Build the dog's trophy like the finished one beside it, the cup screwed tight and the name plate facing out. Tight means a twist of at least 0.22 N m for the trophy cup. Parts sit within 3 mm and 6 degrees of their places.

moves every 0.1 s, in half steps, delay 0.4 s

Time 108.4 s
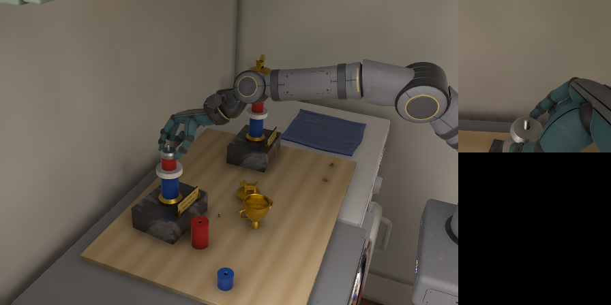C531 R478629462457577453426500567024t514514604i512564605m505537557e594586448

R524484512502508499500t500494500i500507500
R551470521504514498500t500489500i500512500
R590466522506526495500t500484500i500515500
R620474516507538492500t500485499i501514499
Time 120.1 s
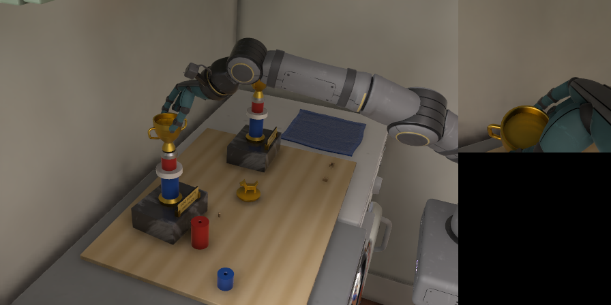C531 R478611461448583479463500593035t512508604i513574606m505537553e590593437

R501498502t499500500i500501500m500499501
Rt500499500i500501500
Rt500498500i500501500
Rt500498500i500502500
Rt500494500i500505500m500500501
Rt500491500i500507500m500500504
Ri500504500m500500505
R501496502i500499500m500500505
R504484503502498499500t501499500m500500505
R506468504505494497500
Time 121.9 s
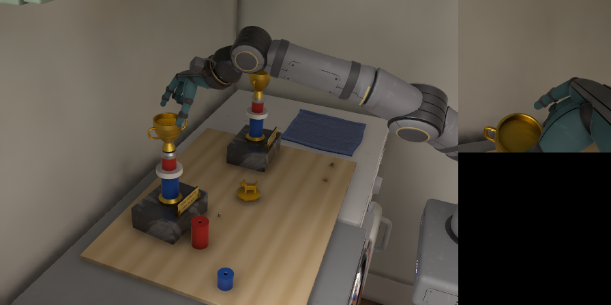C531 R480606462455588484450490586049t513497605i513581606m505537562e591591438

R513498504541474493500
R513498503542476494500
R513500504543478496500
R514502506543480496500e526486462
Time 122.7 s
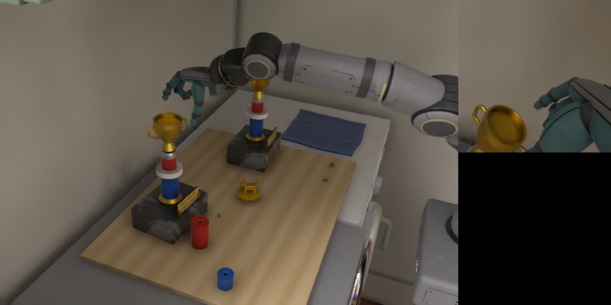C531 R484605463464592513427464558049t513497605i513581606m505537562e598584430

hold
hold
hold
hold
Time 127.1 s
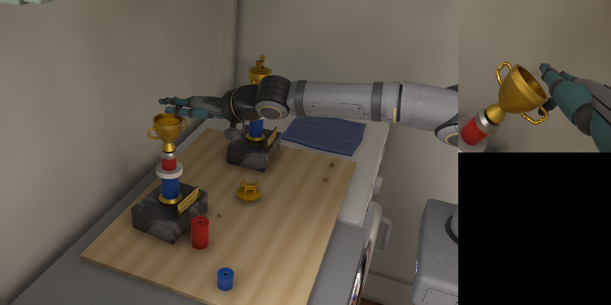C531 R490619463463590524424455548000t547588562i523621581m504579605e604582419

R474498430m499495500
R452498441m500494500
R435498459500498500500m501495500
R425500480m503498500
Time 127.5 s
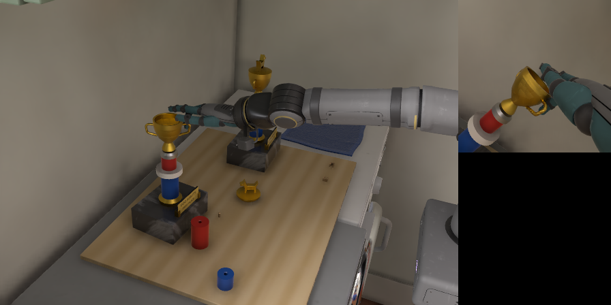C531 R494619454463590524424456548000t547588562i523621581m503580605e609583413

R422502506m504502500
R427502528m504506500
R438502551m503509500
R456502569m500510500
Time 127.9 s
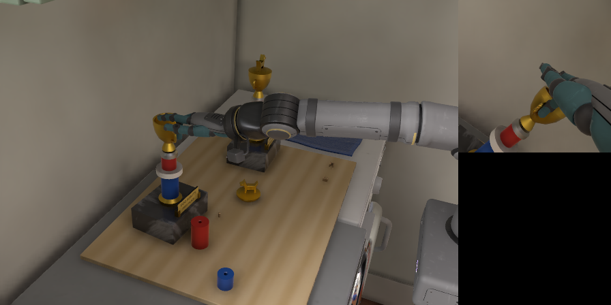C531 R487619445463590524424456548000t547588562i523621581m502575605e602589413

R480500580m496509500
R501498582m493504499
R527496576m492498499
R547496566m494491499
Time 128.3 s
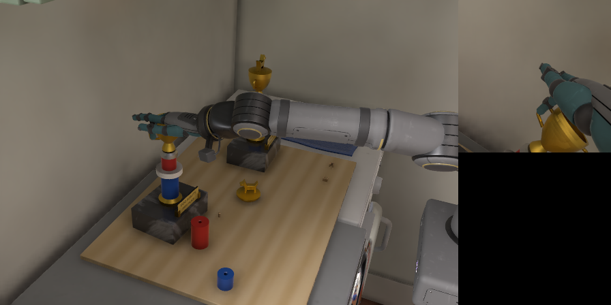C531 R476619449463590524424456548000t547588562i523621581m507580605e592596423

R565498545m497489499
R576500527
R581502501
R578502481
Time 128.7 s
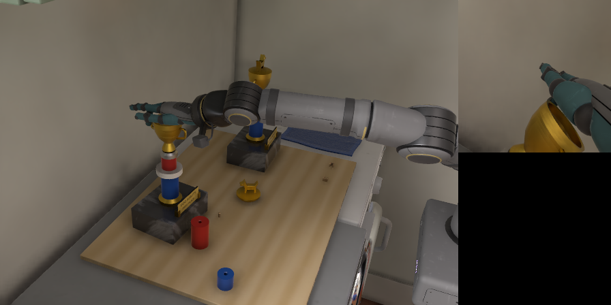C531 R476619461463590524424456547001t546588562i523621581m500582605e593592426

R565502456m500499500
R548500440
R526500427
R504500424
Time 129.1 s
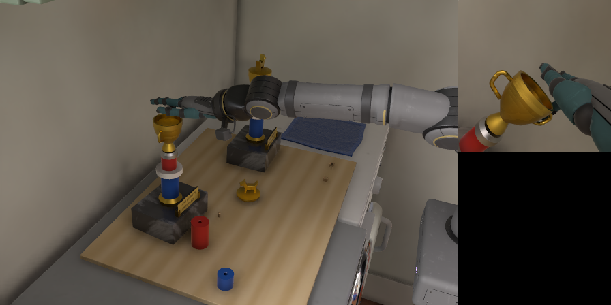C531 R487619464462589524424455547000t547588562i523621581m498574604e603583421

R477500429
R457498437
R436498454
R426500473
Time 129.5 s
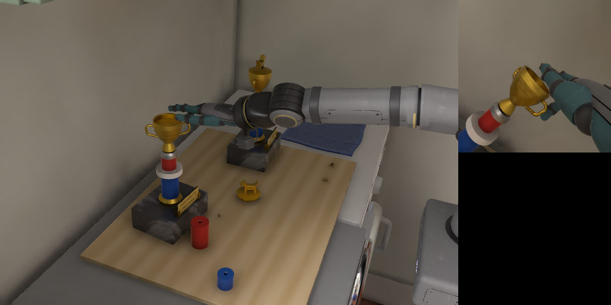C531 R494619455462590524424456548000t547588562i523621581m498574604e609582413

R421502499
R424502523
R437502548
R452502565
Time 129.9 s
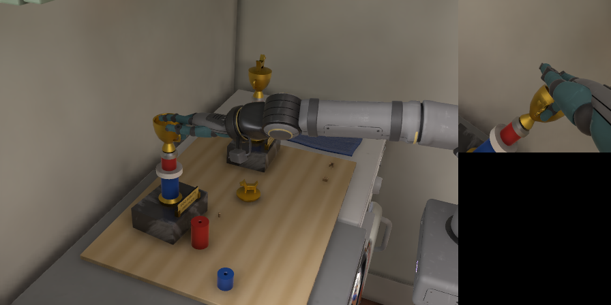C531 R488619445463590524424456548000t547588562i523621581m498573604e603589413

R474500578
R496500585
R521498581
R543496572
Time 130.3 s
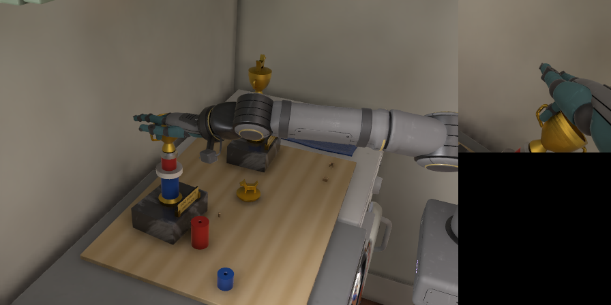C531 R476619448463590524424456547000t547588562i523621581m499572604e592596422

R562498552
R574500532
R581500509
R581500488e565458451
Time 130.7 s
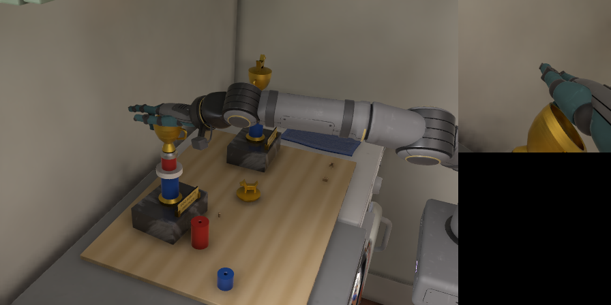C531 R475620460463590524424456547000t547588562i523621581m499573604e592593426

R571500467e560472445
R555500445e552488443
R531500428e535504449
R508500422
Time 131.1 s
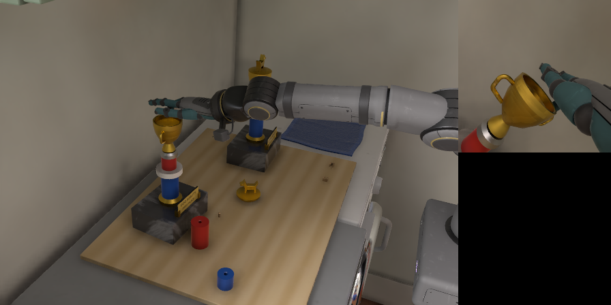C531 R488620464462589524424455547000t547588562i523621581m499574604e602584421

R483500426
R461500432
R443498448
R430500468
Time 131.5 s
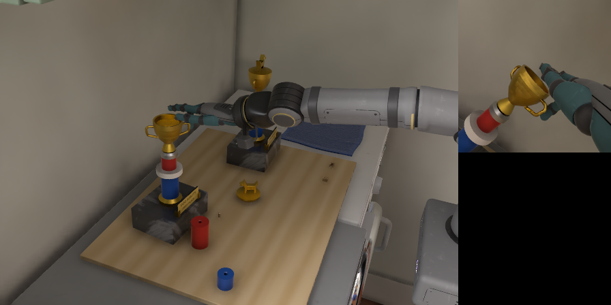C531 R494620456462590524424456547000t547588562i523621581m498574604e609583413

R423502494
R424502518
R431502541
R446502561
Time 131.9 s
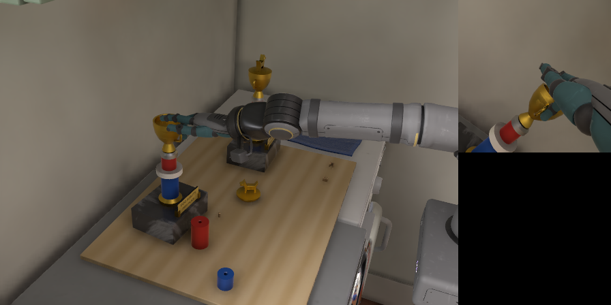C531 R487619445463590524424456548000t547588562i523621581m498573604e603590412

R466502575
R490500583
R516498584
R538496575
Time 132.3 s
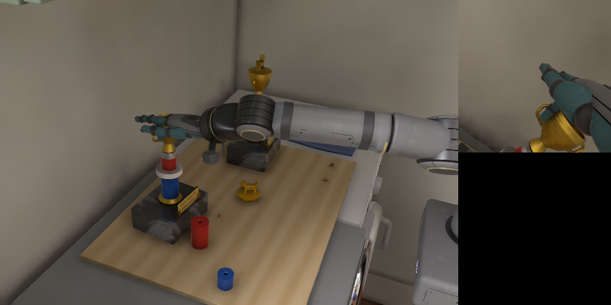C531 R477620447463590524424456548000t547588562i523621581m499572604e592597421

R557498559
R568500537
R570500519
R563500504
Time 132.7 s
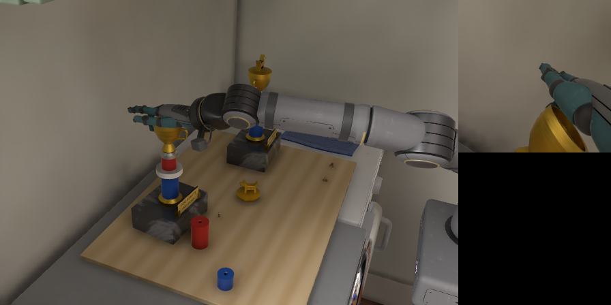C531 R475620459463590524424456547000t547588562i523621581m499573604e592594426

R550500497
R537500493
R522500491
hold
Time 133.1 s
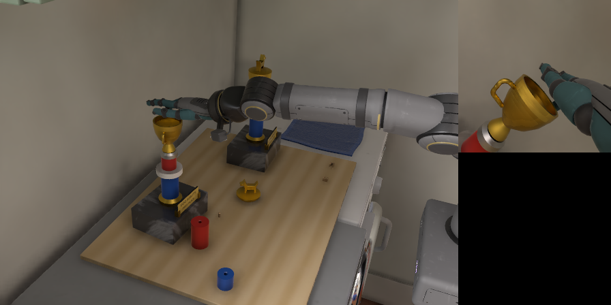C531 R484620464462589524424455547000t547588562i523621581m500572604e600586422

hold
hold
hold
hold
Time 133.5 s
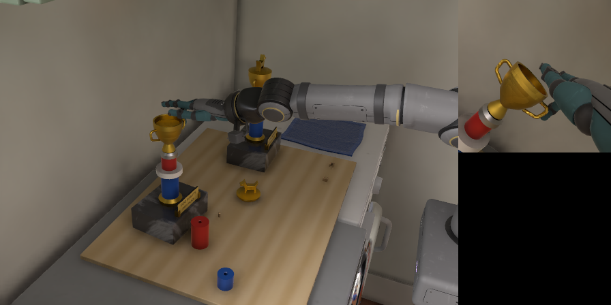C531 R490620463463590524424456547000t547588562i523621581m498574604e604583419

hold
R502498499
R501498497
hold
hold
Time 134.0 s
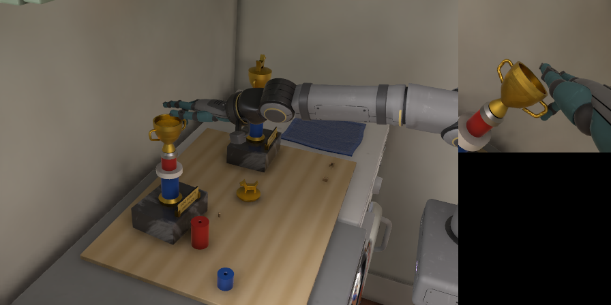C531 R490620463463590524424456548000t547588562i523621581m498574604e604583419

hold
R506498495
R513498487497500499500
R520498474
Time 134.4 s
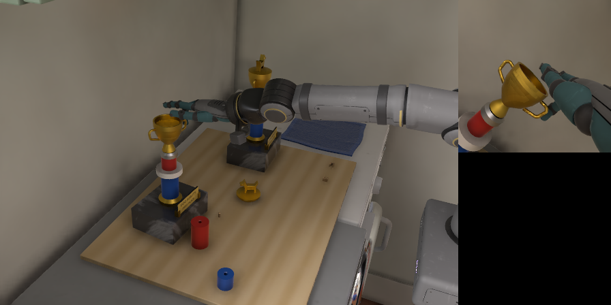C531 R490620463463590524424456548000t547588562i523621581m498574604e604583419

R524498463
R519498448
R510498436
R493500432
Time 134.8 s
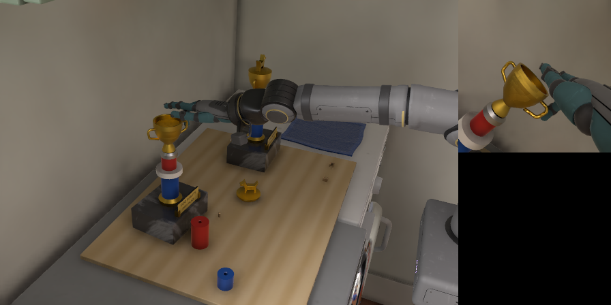C531 R492620461463590523424456548000t547588562i523621581m498574604e606583417

R474500435
R455500447
R442500460
R433500478
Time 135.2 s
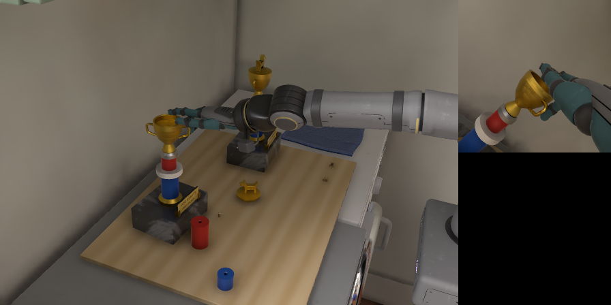C531 R494620452463590523424457548000t547588562i523621581m498574604e608584412

R429500498
R431502519
R437502539
R450502557
